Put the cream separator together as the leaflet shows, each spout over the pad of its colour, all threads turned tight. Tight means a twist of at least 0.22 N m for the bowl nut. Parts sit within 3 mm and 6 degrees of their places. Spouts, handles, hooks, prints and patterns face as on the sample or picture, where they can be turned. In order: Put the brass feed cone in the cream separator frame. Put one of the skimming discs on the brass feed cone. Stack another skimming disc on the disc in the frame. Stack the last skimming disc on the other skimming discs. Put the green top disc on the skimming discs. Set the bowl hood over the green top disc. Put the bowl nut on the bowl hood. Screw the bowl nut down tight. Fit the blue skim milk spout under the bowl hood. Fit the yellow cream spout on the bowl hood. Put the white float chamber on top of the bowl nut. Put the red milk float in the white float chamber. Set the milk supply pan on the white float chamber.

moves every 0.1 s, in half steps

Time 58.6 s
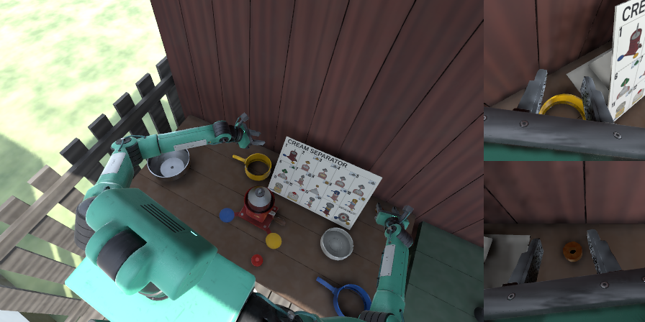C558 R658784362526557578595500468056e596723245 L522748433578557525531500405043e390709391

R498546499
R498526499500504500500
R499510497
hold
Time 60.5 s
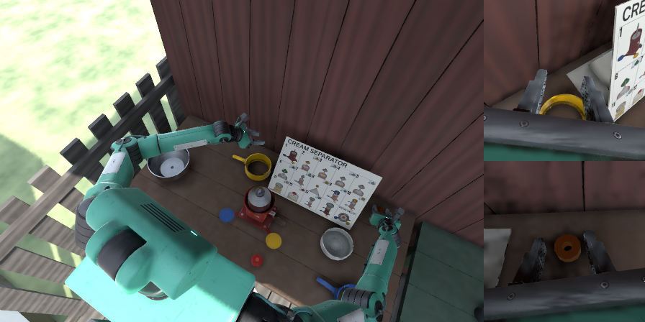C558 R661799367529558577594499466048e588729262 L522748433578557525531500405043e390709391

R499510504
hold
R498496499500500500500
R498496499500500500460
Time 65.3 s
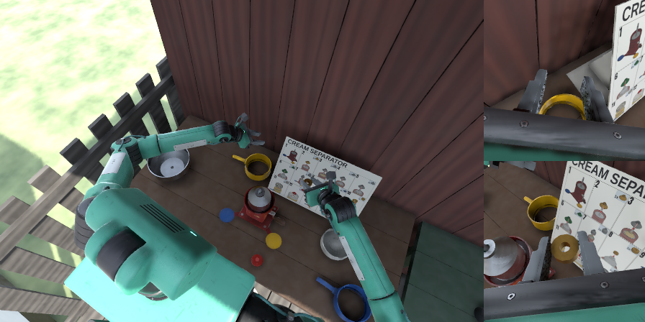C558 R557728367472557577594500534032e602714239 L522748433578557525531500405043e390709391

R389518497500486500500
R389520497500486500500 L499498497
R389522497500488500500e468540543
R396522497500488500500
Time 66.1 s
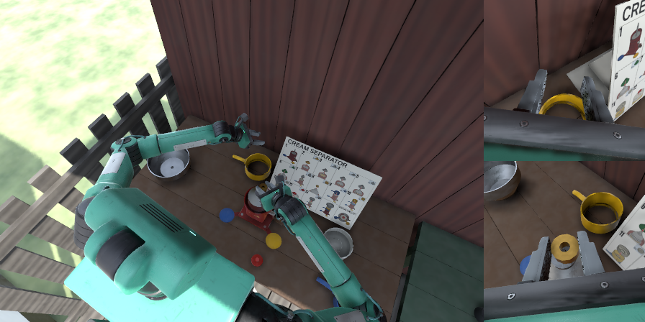C558 R517737367460557571587500549032e589730254 L522748433578557525531500405043e390709391

R486502497
hold
hold
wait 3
R503500499
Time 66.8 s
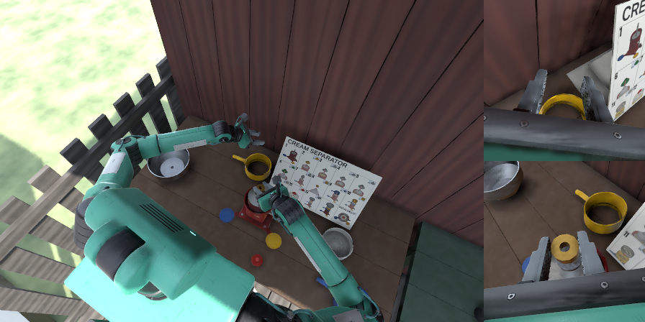C558 R516737367459558571587500550032e588731255 L522748433578557525531500405043e390709391

hold
hold
hold
R499500497
R498504499
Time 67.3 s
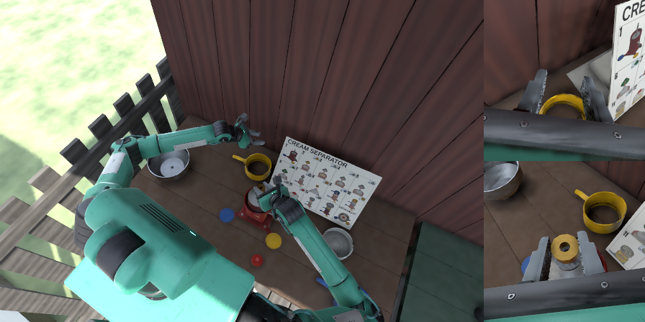C558 R516738367459558571587500550032e588731254 L522748433578557525531500405043e390709391

R498508499
R498510499
R498510499
R498510499
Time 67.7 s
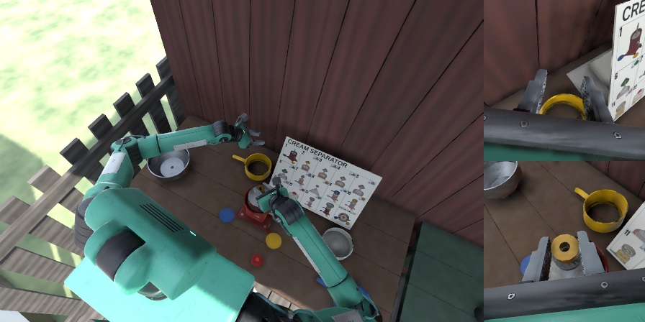C558 R516740367459558571587500550032e587732254 L522748433578557525531500405043e390709391

R499508497
R499508497
R501510498
R501508498
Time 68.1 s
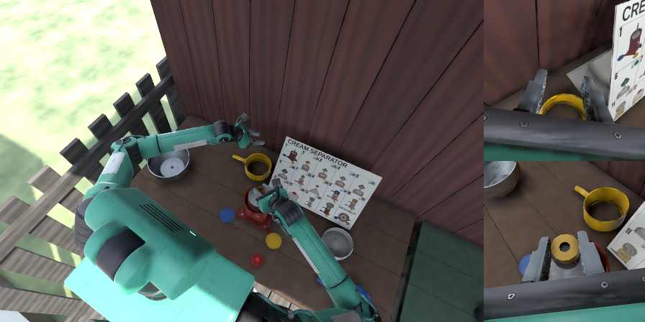C558 R516743367459557571587500550032e587733253 L522748433578557525531500405043e390709391

R501504498
R501502498500500500500
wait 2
R501500498500500500516
hold
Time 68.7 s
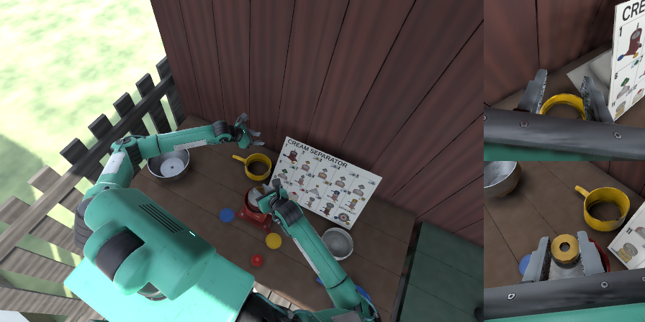C558 R516743367459557571587500550038e587733253 L522748433578557525531500405043e390709391

R501498498495500496500
R499498497486500492500
R497496497477500487500
R499498497472500483500
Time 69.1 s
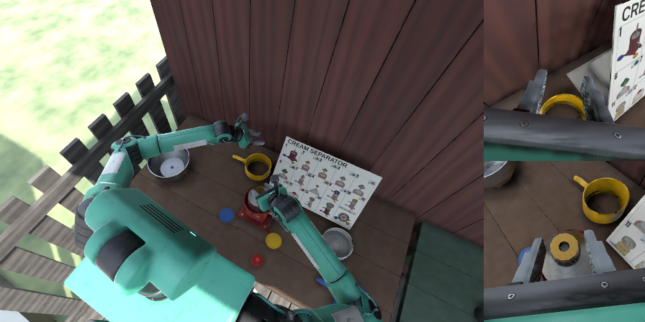C558 R516743367462566565587500550048e587731259 L522748433578557525531500405043e390709391

R500498496471500482500
R500496496468500483500
R500496494468500483500
R500498494469500481500
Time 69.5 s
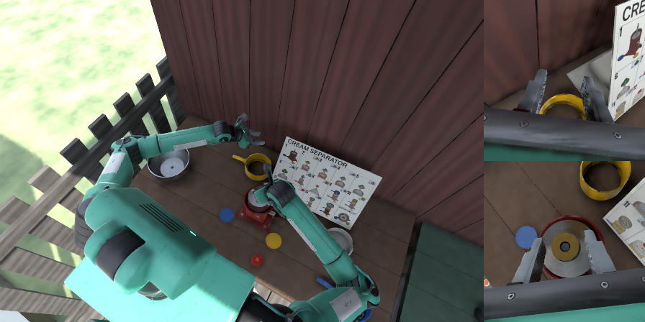C558 R516743367472584547587500550048e587726273 L522748433578557525531500405043e390709391

R500498496469500481500
R501498496469500481500
R500498494469500481500
R500498494469500481500
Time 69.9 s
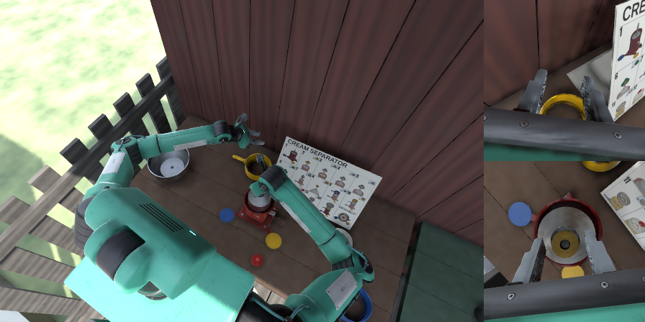C558 R516743366485596526587500550048e584720288 L522748433578557525531500405043e390709391

R500498494469500481500e488456564
R502498494470500484500e495444561
R502498494475500486500e496452548
R501498496483500489500
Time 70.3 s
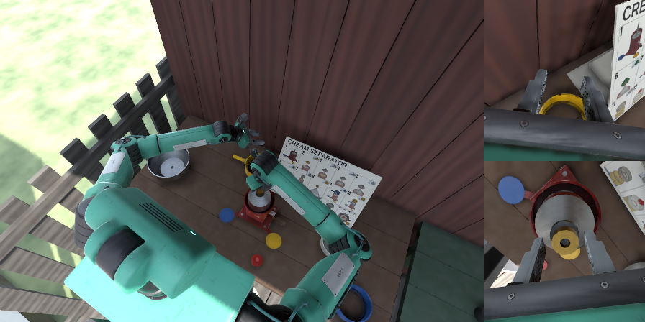C558 R517744365498600504587500550048e582710300 L522748433578557525531500405043e390709391

R501496496491500494500e495482517
R500498496
hold
hold
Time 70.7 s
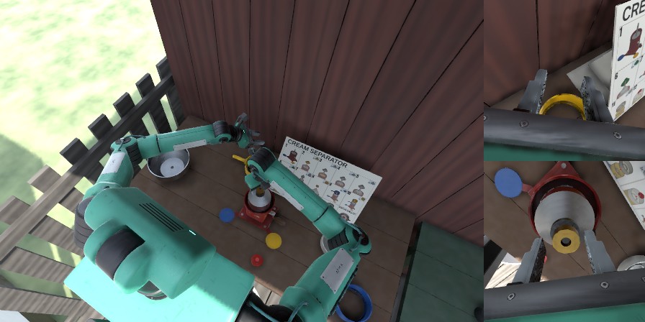C558 R517744365500600500587500550048e581707303 L522748433578557525531500405043e390709391

R501498498500484500496e511480504
R501500498500464500500e518460509
R503500499500438500500
R501500498500414500500
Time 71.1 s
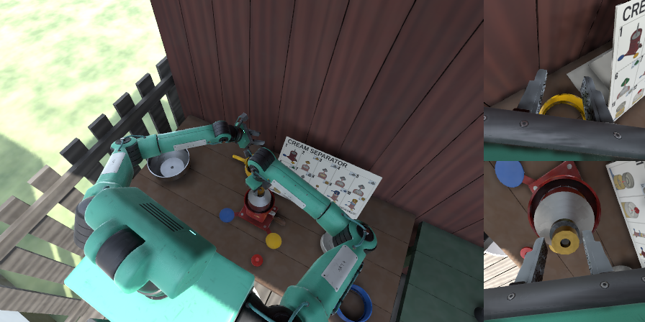C558 R517744365500600500570500571044e584701304 L522748433578557525531500405043e390709391

R501500496500404500500
R501500498500402500500
R499500497498402499500
R501498498498402499500
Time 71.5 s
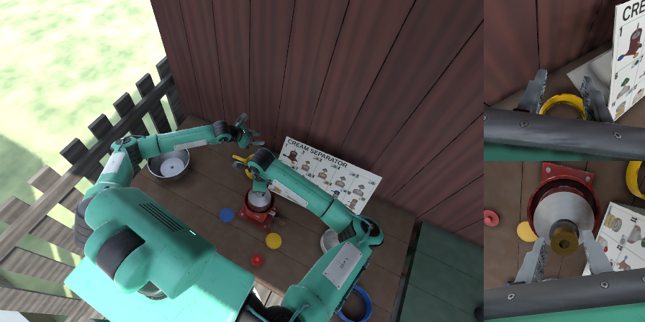C558 R517744365500600500504500600044e586695305 L522748433578557525531500405043e390709391

R501500498497400501500
R501500496498400499500
R501500496500402500500
R501500498500402500500
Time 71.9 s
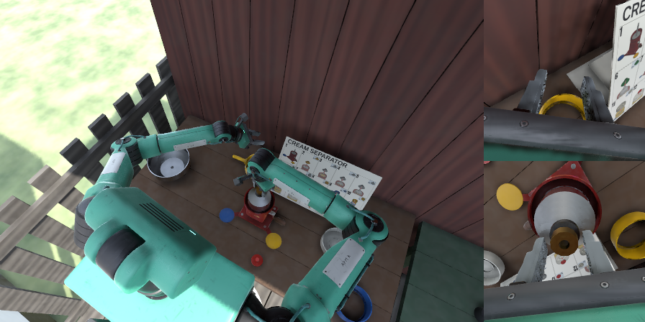C558 R517745365500600500442500581044e588689306 L522748433578557525531500405043e390709391

R501500498498402499500
R501500498498402499500e500488504
R499500497498400499500
R501500498498400499500
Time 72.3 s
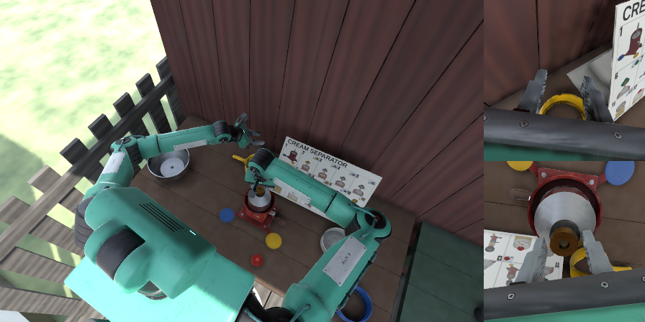C558 R517745365500600500402500520044e588686307 L522748433578557525531500405043e390709391

R501498498498402499500
R501500496500408500500
R500498496500442500500
hold
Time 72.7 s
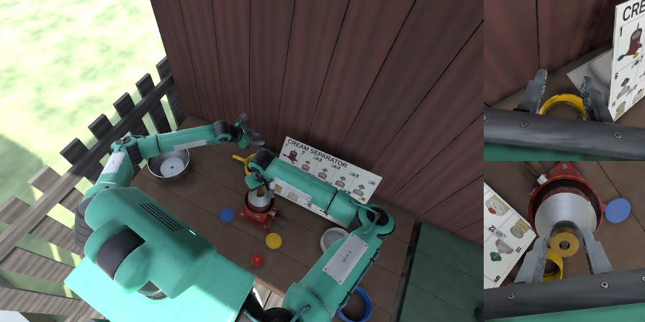C558 R517745365500600500413500451044e589682308 L522748433578557525531500405043e390709391

R501498498500498500500
hold
R501498498500502500483
R499498497500510500500
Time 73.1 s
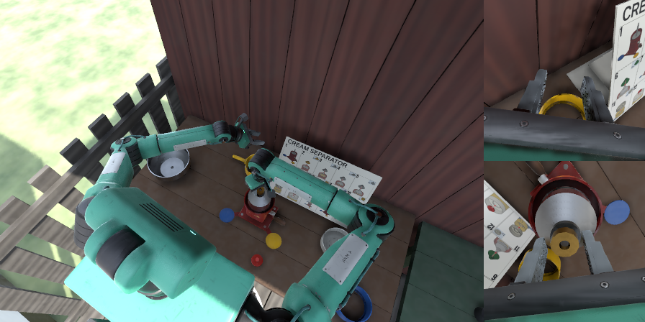C558 R517745365500600500413500450041e589682308 L522748433578557525531500405043e390709391

R499498497500524500500
R501500498502558501500
R501500498502592501500
R501500498502606501492
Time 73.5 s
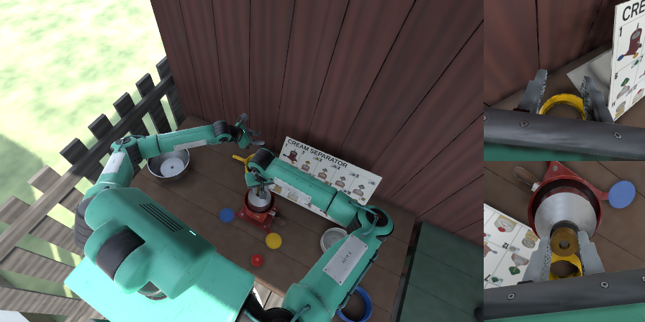C558 R517745365500600500402500480033e588684307 L522748433578557525531500405043e390709391

R501500498502608501500
R501500498502608501500
R499500497502608501500e494532493
R499500497502608501500
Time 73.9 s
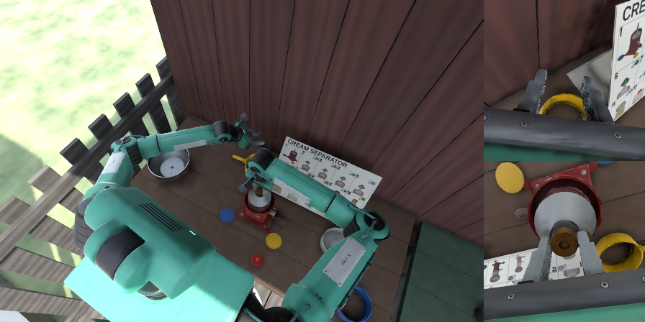C558 R517745365500600499425501566032e588689306 L522748433578557525531500405043e390709391

R499500497502608501500
R499500497503608499500
R499500497504608500500
R499500497504610501500
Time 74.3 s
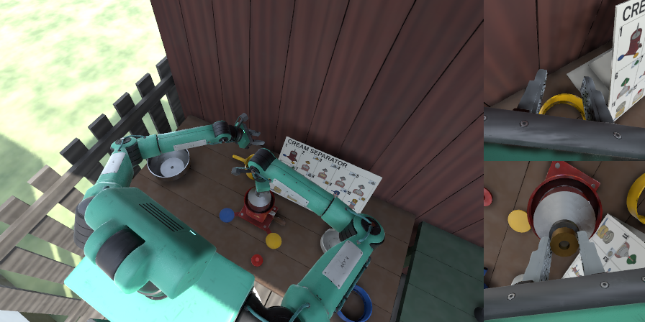C558 R517745365500600499496501600032e586695305 L522748433578557525531500405043e390709391

R499500497502610501500
R499500497502608501500e488536491
R499500497502608501500
R499500497503608499500e495518496
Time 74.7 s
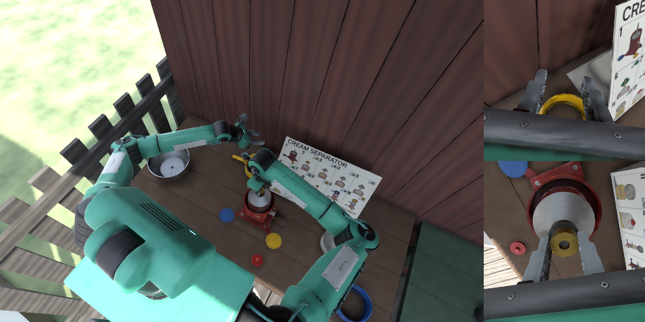C558 R517745365500600499564501577032e584702303 L522748433578557525531500405043e390709391

R499500497503608499500e500504500
R499500497503608499500e498504499
R499500497503608499500e502496501
R500500496503608499500
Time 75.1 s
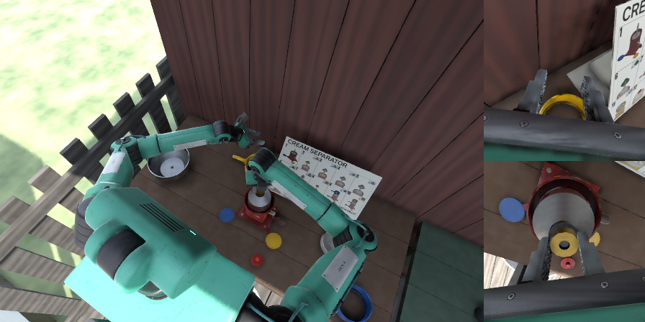C558 R517746365499600499600501506032e584702303 L522747433578557525531500405043e390709391

R500500496503608499500e498504499
R500500496503608499500e499498502
R499500497502608501500e497502501
R499498497500608500500e499498502
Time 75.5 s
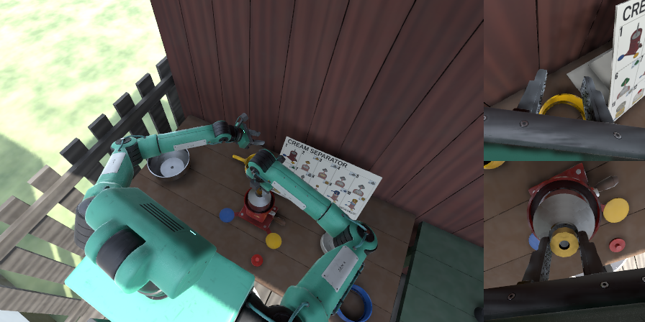C558 R517746365500600500565500424032e584703303 L522748433578557525531500405043e390709391

R499498497502610501500
R499498497502608501500
R500498496502608501500
R500500496502608501500
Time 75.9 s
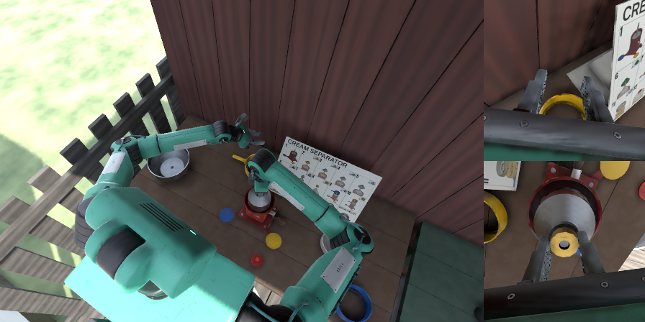C558 R517746365500600500500500400032e582707302 L522748433578557525531500405043e390709391

R500500496502602501500
R500500496502564501500
hold
hold
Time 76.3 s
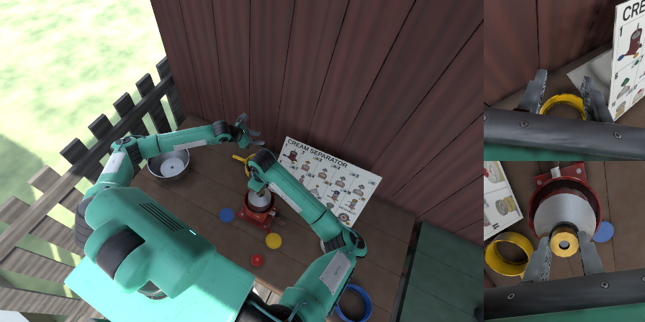C558 R517746365500600500444500417032e579712301 L522748433578557525531500405043e390709391

hold
R500498496500484500512
R500498496500464500500
R501498498500434500500
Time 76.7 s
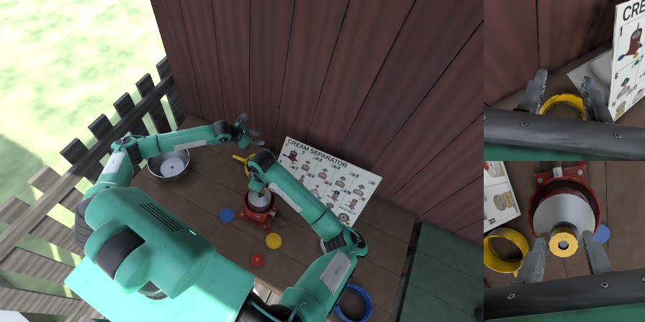C558 R517746365500600500455500411044e580711301 L522748433578557525531500405043e390709391

R501498498500408500500
R501498498500396500500
R501498498500394500500
R501498498500394500500
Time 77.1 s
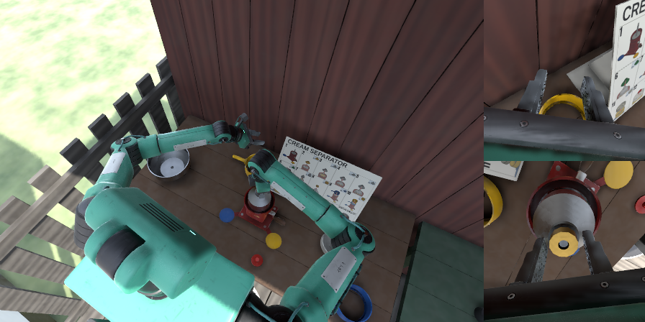C558 R517746365500600500517500401044e583704303 L522748433578557525531500405043e390709391

R501498498500394500500
R501498498498394499500
R501498498498394499500
R499498497500394500500
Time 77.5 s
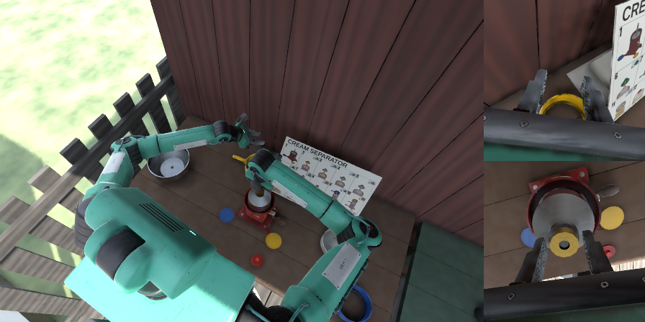C558 R517746365500600500588500453044e586697305 L522748433578557525531500405043e390709391

R501498498500394500500
R501498498498396499500
R501498498498396499500
R501498498500394500500
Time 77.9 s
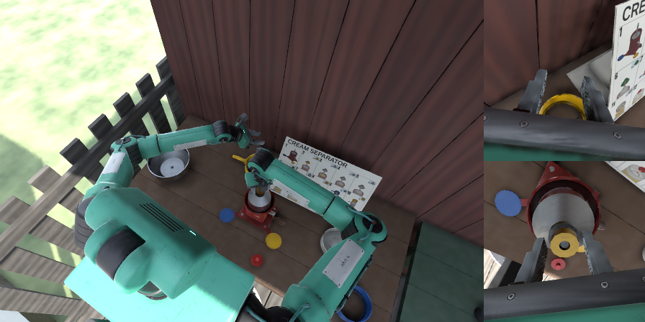C558 R517746365500600500595500530044e587691306 L522748433578557525531500405043e390709391

R501498496499394502500
R501498496498394499500
R499498497498394499500
R499498497498394499500
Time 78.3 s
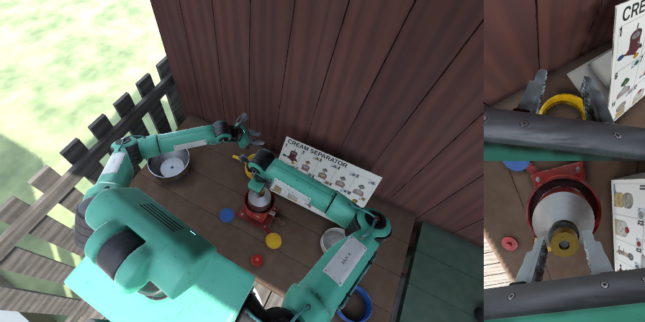C558 R517746365500600500544500590044e588686307 L522748433578557525531500405043e390709391

R501498498500394500500
R501498498498394499500
R501496498498396499500
R499498497498396499500
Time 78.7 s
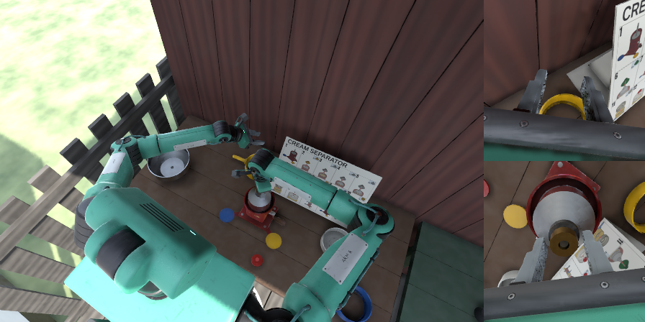C558 R517746365500600500467500594044e589681308 L522748433578557525531500405043e390709391

R501498498498394499500
R501498496498394499500
R499498497497394501500
R499498497498394499500
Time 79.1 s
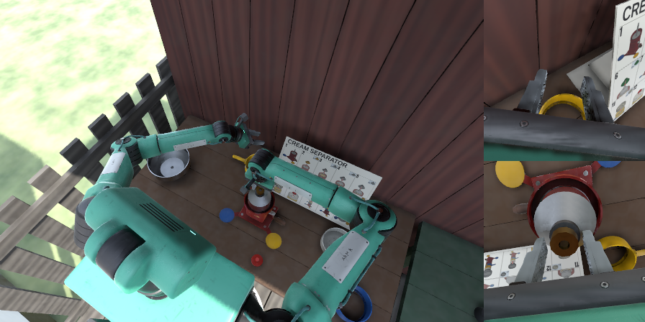C558 R517746365500600500409500541044e589677309 L522748433578557525531500405043e390709391

R501498498500394500500
R501498498500394500500
R501498496498402499500
R500498496498438499500
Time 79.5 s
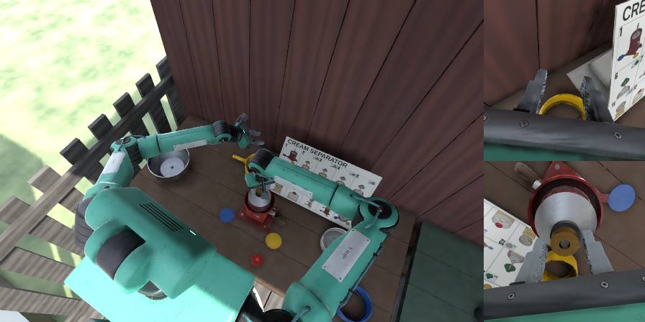C558 R517746365500600500406500465044e589674309 L522748433578557525531500405043e390709391

hold
hold
hold
R501498498500510500483
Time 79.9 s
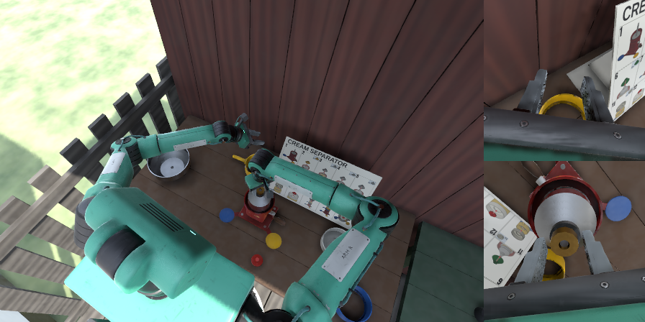C558 R517746365500600500410500457044e589674310 L522748433578557525531500405043e390709391

R501500498500524500500
R501500498502556501500
R501500498502588501500
R501500498502602501500
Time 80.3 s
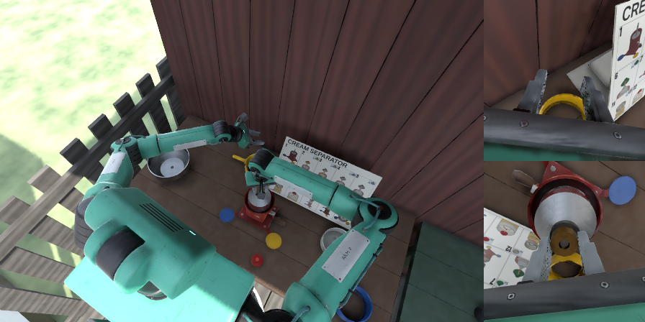C558 R517746365500600500400500496033e589675309 L522748433578557525531500405043e390709391

R501500498502604501492
R501500498502604501500
R499500497502604501500
R499500497502604501500
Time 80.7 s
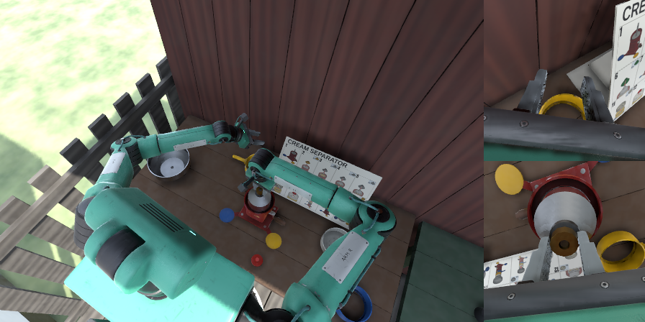C558 R517746365500600499420501560032e589679309 L522748433578557525531500405043e390709391

R499500497504604501500
R499500497504604501500
R499500497504604501500
R499500497502604501500
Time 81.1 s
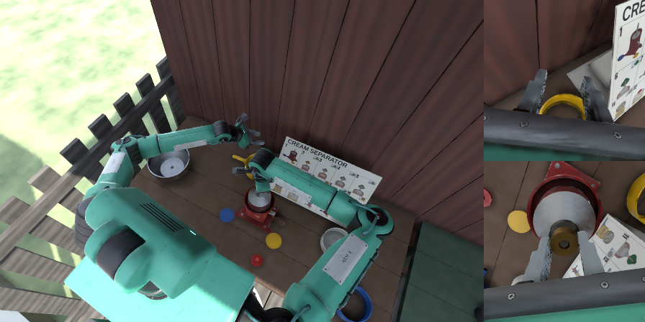C558 R517746365500600499496501600032e588683307 L522748433578557525531500405043e390709391

R499500497502604501500
R499500497503604499500
R499500497503604499500
R499500497504602500500
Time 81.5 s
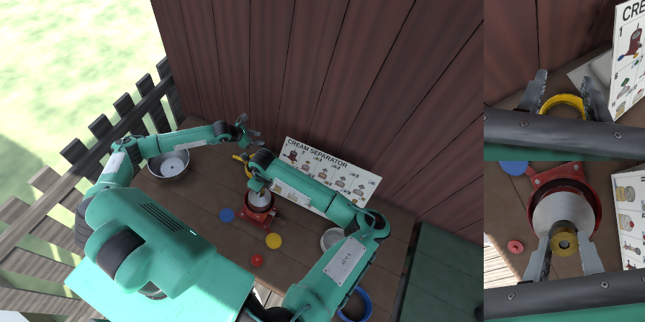C558 R517746365500600499568501573032e588688307 L522748433578557525531500405043e390709391

R499500497504602500500
R499500497503604499500
R501500498502604501500e494518498
R501500498502604501500
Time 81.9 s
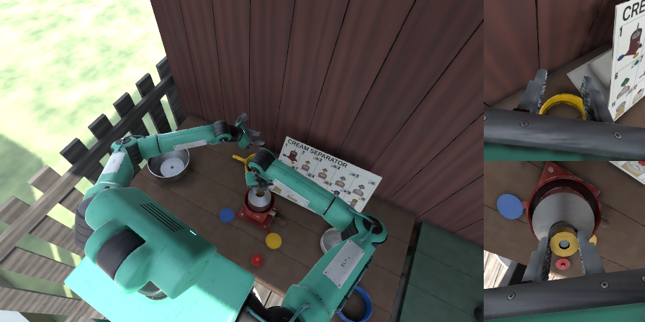C558 R517746365500600500600500504032e587693305 L522748433578557525531500405043e390709391

R501500498503604499500
R501500498502604501500
R501500498502604501500
R501500498502604501500
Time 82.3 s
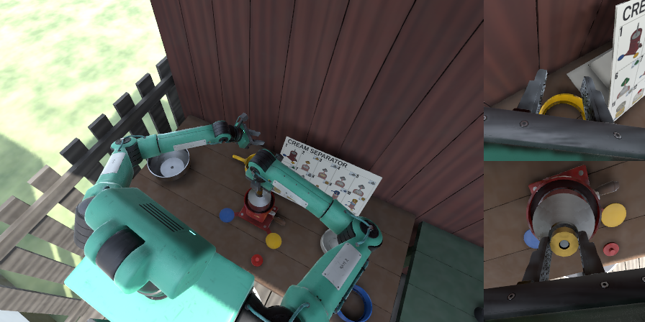C558 R517746365500600500573500432032e585698304 L522748433578557525531500405043e390709391

R501500498502604501500
R501500498502604501500
R499500497502604501500
R499500497503604499500
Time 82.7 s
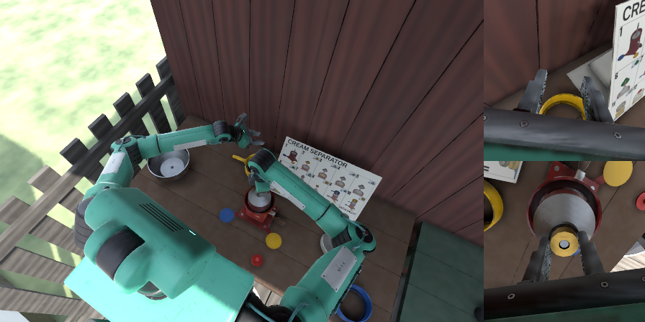C558 R517746365500600499503499400032e583705303 L522748433578557525531500405043e390709391

R500500496503596499500
R500500496502560501500
R500500496502522501500
hold
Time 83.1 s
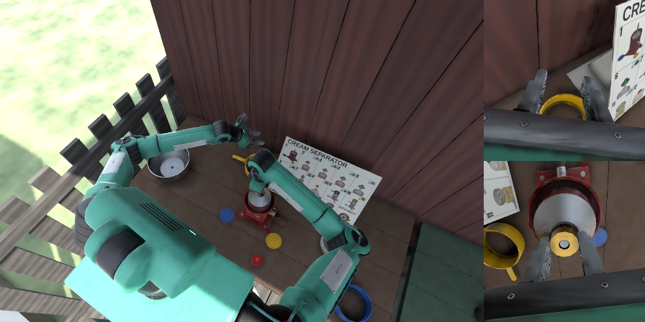C558 R517746365500600500458500409032e581709302 L522748433578557525531500405043e390709391

hold
R500500496500484500512
R501500496500462500500
R501498498500432500500
